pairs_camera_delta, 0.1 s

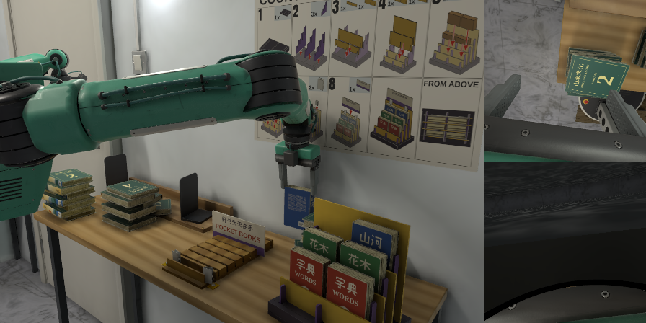R 153 69 1077, 8 93 35, 79 15 -59, 81. L -636 -150 1420, 1 97 24, 73 16 -67, 110. Base. Camera 1283, -1 -97 -24

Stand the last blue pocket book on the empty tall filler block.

R: position x=+0 y=-22 z=-5 grip=-6 | L: position x=+0 y=+0 z=+0 rotation rx=+0.0 ry=+0.0 rz=-0.1 | base forward=+0 left=+0 turn_left=+0.0
